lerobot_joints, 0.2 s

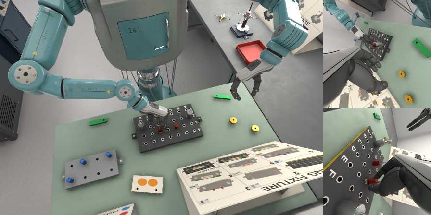R joints 77 35 -103 112 26 -41 15, 469 -36 49, 48 -7 -87, 17 99 1, 4, tips 16 33 124, 16 58 125, 7 45 62. L joints 54 69 -47 109 98 -66 -78, 470 297 161, 42 6 -91, 15 98 13, 38, tips 15 -20 125, 23 -74 125, 6 -73 125. Torso joints 307. Base. Camera 759 -77 719, -50 9 -86, 25 97 -4
{"right_j1.pos": 77.3, "right_j2.pos": 34.5, "right_j3.pos": -102.7, "right_j4.pos": 112.2, "right_j5.pos": 25.7, "right_j6.pos": -41.2, "right_j7.pos": 15.1, "right_grip.pos": 4, "right_thumb_x.pos": 15.8, "right_thumb_y.pos": 32.5, "right_thumb_z.pos": 124.1, "right_index_x.pos": 16.3, "right_index_y.pos": 58.1, "right_index_z.pos": 125.4, "right_middle_x.pos": 6.6, "right_middle_y.pos": 44.9, "right_middle_z.pos": 62.4, "left_j1.pos": 54.1, "left_j2.pos": 69.1, "left_j3.pos": -46.7, "left_j4.pos": 108.9, "left_j5.pos": 97.7, "left_j6.pos": -65.8, "left_j7.pos": -78.0, "left_grip.pos": 40, "left_thumb_x.pos": 15.3, "left_thumb_y.pos": -20.1, "left_thumb_z.pos": 124.5, "left_index_x.pos": 23.5, "left_index_y.pos": -73.8, "left_index_z.pos": 125.1, "left_middle_x.pos": 6.1, "left_middle_y.pos": -73.3, "left_middle_z.pos": 125.4, "t1.pos": 306.7, "forward.pos": 0.0, "left.pos": 0.0, "turn_left.pos": 0.0}

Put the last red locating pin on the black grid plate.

{"right_j1.pos": 76.4, "right_j2.pos": 34.3, "right_j3.pos": -102.7, "right_j4.pos": 111.3, "right_j5.pos": 24.8, "right_j6.pos": -40.6, "right_j7.pos": 15.1, "right_grip.pos": 0, "right_thumb_x.pos": 17.2, "right_thumb_y.pos": 42.6, "right_thumb_z.pos": 121.1, "right_index_x.pos": 17.8, "right_index_y.pos": 47.8, "right_index_z.pos": 121.8, "right_middle_x.pos": 6.6, "right_middle_y.pos": 44.9, "right_middle_z.pos": 62.2, "left_j1.pos": 54.1, "left_j2.pos": 69.1, "left_j3.pos": -46.7, "left_j4.pos": 108.9, "left_j5.pos": 97.7, "left_j6.pos": -65.8, "left_j7.pos": -78.0, "left_grip.pos": 40, "left_thumb_x.pos": 15.3, "left_thumb_y.pos": -20.3, "left_thumb_z.pos": 124.5, "left_index_x.pos": 23.4, "left_index_y.pos": -73.7, "left_index_z.pos": 125.1, "left_middle_x.pos": 6.0, "left_middle_y.pos": -74.1, "left_middle_z.pos": 125.0, "t1.pos": 306.7, "forward.pos": 0.0, "left.pos": 0.0, "turn_left.pos": 0.0}
